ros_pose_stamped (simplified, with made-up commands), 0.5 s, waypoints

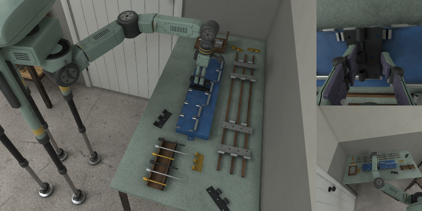R 801 212 73, -3 -6 -100, 22 97 -7, 41. Base. Camera 734 -704 869, -10 66 -75, 99 15 0
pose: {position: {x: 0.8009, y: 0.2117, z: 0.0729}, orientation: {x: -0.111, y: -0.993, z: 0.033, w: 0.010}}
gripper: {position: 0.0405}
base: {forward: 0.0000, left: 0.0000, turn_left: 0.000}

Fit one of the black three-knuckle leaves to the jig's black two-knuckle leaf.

pose: {position: {x: 0.8071, y: 0.2146, z: 0.0666}, orientation: {x: -0.079, y: -0.996, z: 0.031, w: 0.005}}
gripper: {position: 0.0312}
